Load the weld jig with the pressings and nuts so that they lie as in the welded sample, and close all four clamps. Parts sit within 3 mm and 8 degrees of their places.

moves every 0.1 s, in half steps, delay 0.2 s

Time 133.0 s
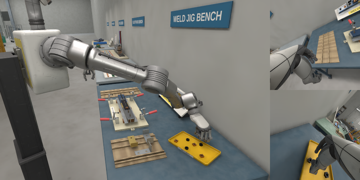C521 R587650451500600499542499409013t516530622i517572624m507547580r489543571e517554425 L389614635500600500428500430050t513482634i526417636m507416636r489456571e288541591

R499498497
hold
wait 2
R497518497
R495536496502500501500
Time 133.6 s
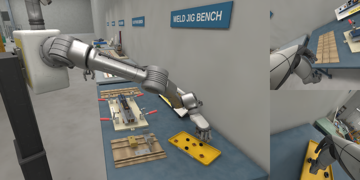C521 R587651451500600499541499409013t516530622i517572624m507547580r489543571e517554425 L389614635500600500428500430050t513482634i526417636m507416636r489456571e288541591

R494542498
R498532499
R498524499
R496516499
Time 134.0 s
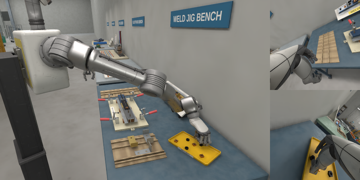C521 R587658451499600500541500409013t516530622i517572624m507547580r489543571e516558428 L389614635500600500428500430050t513482634i526417636m507416636r489456571e288541591

hold
R498504499
R498504499t500502500i500498500
Rt501505500i501496500
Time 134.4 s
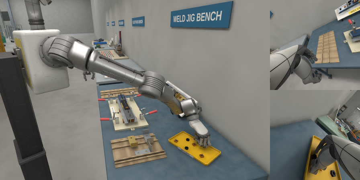C521 R587660451500600500541500409013t516530622i518572623m507547580r489543571e514561430 L389614635500600500428500430050t513482634i526417636m507416636r489456571e288541591

hold
Rt501505500i501496501
Rt501505500i500496501
Rt501505500i500496501
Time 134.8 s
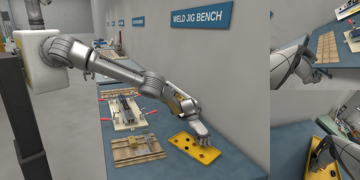C521 R587660451500600500541500409007t517534622i519568623m507547580r489543571e514562430 L389614635500600500428500430050t513482634i526417636m507416636r489456571e288541591

Rt500502499i500499499
Rt500505498i500496498m500500498r500501498
Rt500508497i501492497m500500496r500500497
Rt500507497r500500497
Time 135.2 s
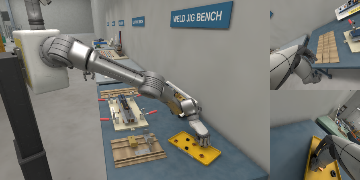C521 R587660451500600500541500409004t517536622i519568623m507547580r489543571e514562430 L389614635500600500428500430050t513482634i526417636m507416636r489456571e288541591

R496500499t500508498m500500497r500500497
R498492499t500508498m500500497r500500497
R498484499t500508498m500500497r500500497
R499468497t500508497m500500497r500500497
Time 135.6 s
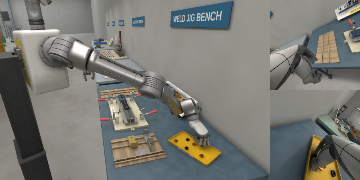C521 R587660451500600500541500409003t517537622i518566623m507547576r489544567e514562430 L389614635500600500428500430050t513482634i526417636m507416636r489456571e288541591

R497462497t500508497i501492497m500500497r500501497e514468486
R499472497t500508497m500500497r500501497
R499488497t500508498m500500497r500501497
Rt500508498m500501497r500501498
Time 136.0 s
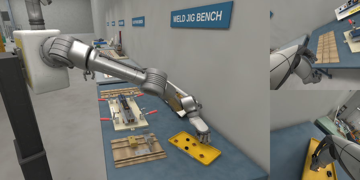C521 R587654451500600500541500409003t517537622i518566623m507547572r489544563e516557426 L389614635500600500428500430050t513482634i526417636m507416636r489456571e288541591

Rt500508498
R496496499t500508497r500502499
R492476504500496500500t500508497m500501499
R483456513500488500500t500508497
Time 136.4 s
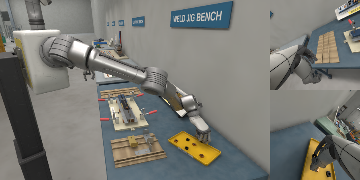C521 R587654451500600500541500409004t517537623i518566623m507548568r489545561e517556426 L389614635500600500428500430050t513482634i526417636m507416636r489456571e288541591

R464446536500474500500t500508497
R443448558500460500500t500508497
R431458573502450501500t500508497e509462476
R424468579501446503500t500508497e507470488
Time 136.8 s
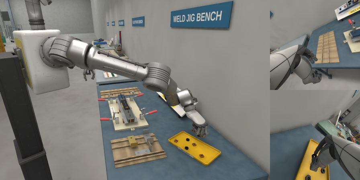C521 R582645456500600500553500415004t517537622i518566623m507549568r489547560e519549420 L389614635500600500428500430050t513482634i526417636m507416636r489456571e288541591

R421478582499444502500t500508497e503482497
R421484582499444502500t500508498e502490505
R421488582501444503500t500508498e503494510
R421490582501444503500t500508497e503498516
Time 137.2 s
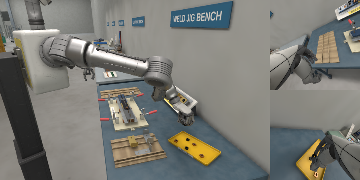C521 R566639473501600499582499442004t517537622i518566623m507549568r489547560e520543416 L389614635500600500428500430050t513482634i526417636m507416636r489456571e288541591

R421488584502442501500t500508497e503496520
R421488584502442501500t500508497
R421490582501442503500t499508497
R421490584501442503500t499508497e502502530
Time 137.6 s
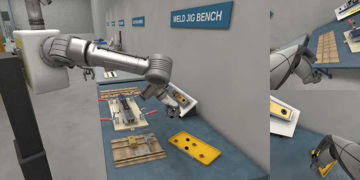C521 R550636491501600499598499480004t517537622i518566623m507549568r489547560e521541419 L389614635500600500428500430050t513482634i526417636m507416636r489456571e288541591

R421488584502444501500t499508497e503498539
R421488582502444501500t499508497e501498543
R421488582502444501500t499508497e500500547
R421488582500442500500t499508497e499500549
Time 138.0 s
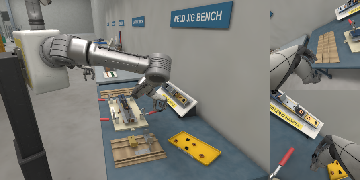C521 R534634509500600500598500521004t517537622i518566623m507549568r489547560e521541425 L389614635500600500428500430050t513482634i526417636m507416636r489456571e288541591

R421488584501442503500t499508497e498498552
R423488583501442503500t499508497e497494554
R425488583502444501500t499508497e495492560
R423490583502444501500t499508497e492496563
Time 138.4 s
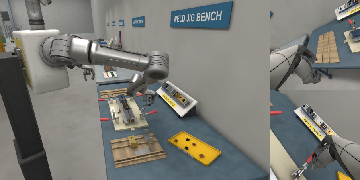C521 R518632527500600499581500558004t517537622i518566623m507549568r489547560e521541435 L389614636500600500428500430050t513482634i526417636m507416636r489456571e288541591

R421486582502444501500t499508497e490488569
R421486582502442501500t499508498
R423488583499442502500t499508498
R422488585499442502500t499508497
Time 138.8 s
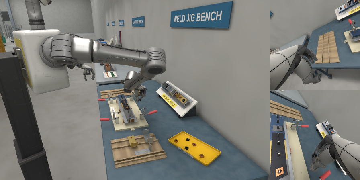C521 R501630545501600499551500586004t517537622i518566623m507549568r489547560e520539448 L389614636500600500428500430050t513482634i526417636m507416636r489456571e288541591

R422490585502442501500t499508497e472476590
R423494583502444501500t499508497e463476595
R423500583502444501500t499508497e452474602
R424510579501446503500t499508497e443478605
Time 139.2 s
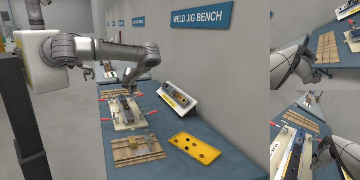C521 R485628563501600499511501599004t517537622i518566623m507549568r489547560e515534465 L389614636500600500428500430050t513482634i526417636m507416636r489456571e288541591

R437524567501456503500t499508497e441494593
R454534551502466501500t499508497e446512572
R473534528502480501500t499508497e460520545
R488530509502492501500t499508497e478526520
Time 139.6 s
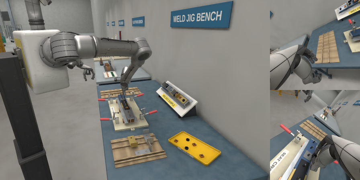C521 R471632579501600499476501597004t517537622i518566623m507549568r489547560e505530486 L389614636500600500428500430050t513482634i526417636m507416636r489456571e288541591

R498516499t499508497e488516509
Rt499508497
Rt499508497i502492496
Rt499508497
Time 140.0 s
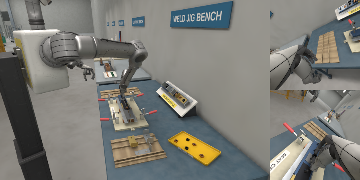C521 R469638582500600500470501595004t517537622i518566623m507549568r489547560e500534491 L389614635500600500428500430050t513482634i526417636m507416636r489456571e288541591

Rt498508498
Rt499508498i501493497
Rt499508497
Rt499508497
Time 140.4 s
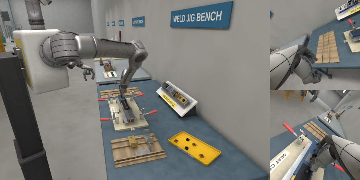C521 R468638582500600500470500595004t517536622i519566623m507549568r489547560e500534492 L389614636500600500428500430050t513482634i526417636m507416636r489456571e288541591

Rt499508497
Rt499508497
Rt499508497
Rt499508497
Rt499508497
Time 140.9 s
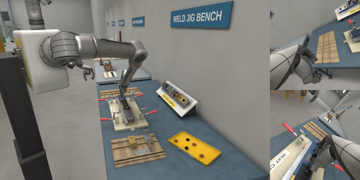C521 R469638582500600500470500595004t517536622i519566623m507549568r489547560e500534491 L389614636500600500428500430050t513482634i526417636m507416636r489456571e288541591

R499500496501502498500t499508497
R500502494499504497500t499508497
R500506494499504497500t499508497
R499508496t499508497
R499510497t499508497
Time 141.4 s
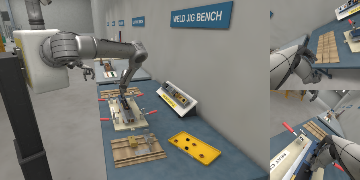C521 R469638581501600499471501596004t517536622i519566623m507549568r489547560e500534491 L389614636500600500428500430050t513482634i526417636m507416636r489456571e288541591

R501510498t499508497
R499508496t499508497
R499502496t499508498
Rt499508498
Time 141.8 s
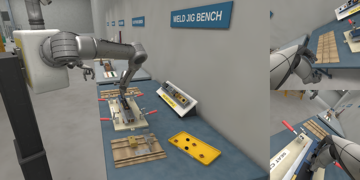C521 R469641581502600499472501596004t517536622i519566623m507549568r489547560e499536491 L389614636500600500428500430050t513482634i526417636m507416636r489456571e288541591

Rt499508498
Rt499508497
Rt499504499i500497499
Rt500500499i500500501
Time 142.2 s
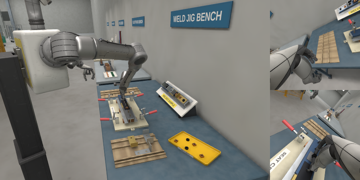C521 R469641581502600499472501596004t517536622i519566623m507549568r489547560e499537491 L389614636500600500428500430050t513482634i526417636m507416636r489456571e288541591

Rt500499500i500501500
Rt500499500
Rt500499500i500501499
Rt500499500i500501500
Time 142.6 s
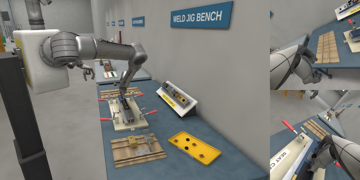C521 R469641581502600499472501596006t517535622i519567624m507549568r489547560e499537491 L389614636500600500428500430050t513482634i526417636m507416636r489456571e288541591

Rt500497500i500504500
Rt499496500i499503500m500499503r500499502
Rm500498507r500498506
Rm500498508r500497507
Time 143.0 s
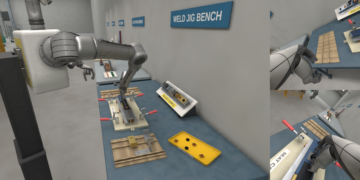C521 R469641581502600499472501596009t517533622i519569623m507549568r489547560e499537491 L389614636500600500428500430050t513482634i526417636m507416636r489456571e288541591

R499484496t500499500i500501501m500499508r500498507
R500462494m500500505r500499505
R516446478500508500500m500501504
R539442452500516500500r500500502
